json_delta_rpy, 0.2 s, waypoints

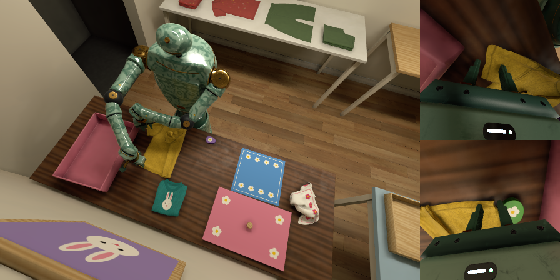R 617 -86 34, 3 0 -100, 6 -100 1, 32. L 369 -163 28, -1 0 -100, -59 81 1, 42. Base. Camera 809 386 1124, -41 -10 -90, -32 95 5

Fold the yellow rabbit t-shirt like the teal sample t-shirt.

{"right": {"position": {"x": -0.8, "y": 0.2, "z": -7.6}, "rotation": {"roll": -0.1, "pitch": 0.2, "yaw": 0.2}}, "left": {"position": {"x": 0.5, "y": -0.1, "z": -7.5}}, "base": {"forward": 0.0, "left": -0.1, "turn_left": 0.0}}
